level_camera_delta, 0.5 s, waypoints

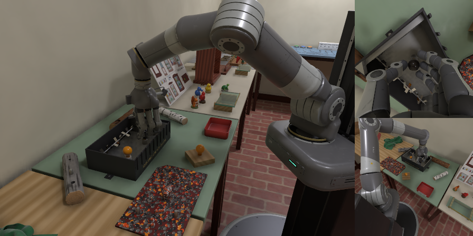R -116 466 874, 0 100 0, 54 0 -84, 30, tips 0 -28 176, 30 17 178, 0 25 178, -30 17 178. Base. Camera 528, 1 43 90, 100 -2 0

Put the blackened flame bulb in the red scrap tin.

R500499500500488500481t500512498i500500500m500486497r500500500
